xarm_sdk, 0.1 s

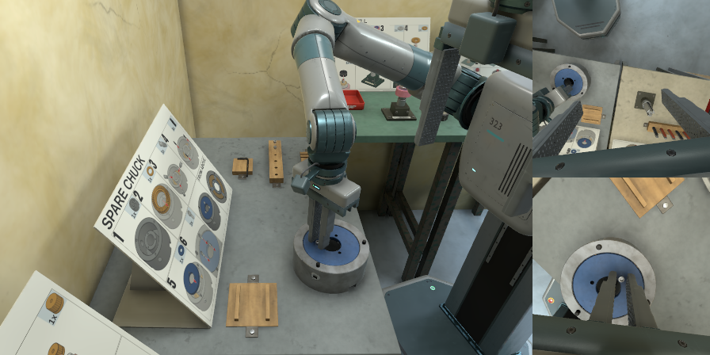R 568 -15 80, 0 0 -100, 40 -92 0, 17. L 527 221 414, 0 0 -100, 0 100 0, 128. Base. Camera 846 473 648, -25 -76 -59, -95 32 0
right.set_servo_cartesian([567.5, -14.9, 79.7, -180.0, 0.1, 23.7])
right.set_gripper_position(110)
left.set_servo_cartesian([527.0, 221.3, 413.9, -180.0, -0.1, -179.9])
left.set_gripper_position(850)
base.move(0.0, 0.0, 0.0)

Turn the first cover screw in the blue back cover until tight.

right.set_servo_cartesian([568.3, -14.8, 79.7, -179.9, 0.1, 63.2])
left.set_servo_cartesian([527.3, 221.3, 413.8, -180.1, -0.1, -179.9])
